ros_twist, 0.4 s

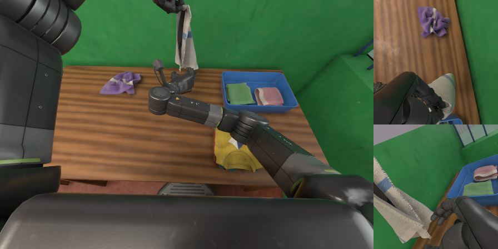R 563 37 186, 92 21 -34, 22 -97 0, 42, tips 15 18 125, 24 76 126, 6 76 126, -10 40 66, -21 39 59. L 634 42 391, 44 -61 -66, 18 -67 73, 0, tips 14 -37 124, 24 -48 125, 6 -47 126, -10 -43 56, -22 -42 51. Base. Camera 82 2 566, 50 1 -87, 2 -100 0

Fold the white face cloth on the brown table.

right_twist: {linear: {x: 0.041, y: 0.005, z: -0.010}, angular: {x: 0.00, y: 0.00, z: 0.00}}
right_gripper: {position: 0.042}
right_thumb: {thumb_x: 0.000, thumb_y: 0.000, thumb_z: 0.000}
right_index: {index_x: 0.000, index_y: 0.000, index_z: 0.000}
right_middle: {middle_x: 0.000, middle_y: 0.000, middle_z: 0.000}
right_ring: {ring_x: 0.000, ring_y: 0.000, ring_z: 0.000}
right_little: {little_x: 0.000, little_y: 0.000, little_z: 0.000}
left_twist: {linear: {x: 0.000, y: 0.000, z: 0.000}, angular: {x: 0.00, y: 0.00, z: 0.00}}
left_gripper: {position: 0.000}
left_thumb: {thumb_x: 0.000, thumb_y: 0.000, thumb_z: 0.000}
left_index: {index_x: 0.000, index_y: 0.000, index_z: 0.000}
left_middle: {middle_x: 0.000, middle_y: 0.000, middle_z: 0.000}
left_ring: {ring_x: 0.000, ring_y: 0.000, ring_z: 0.000}
left_little: {little_x: 0.000, little_y: 0.000, little_z: 0.000}
cmd_vel: {linear: {x: 0.000, y: 0.000}, angular: {z: 0.000}}
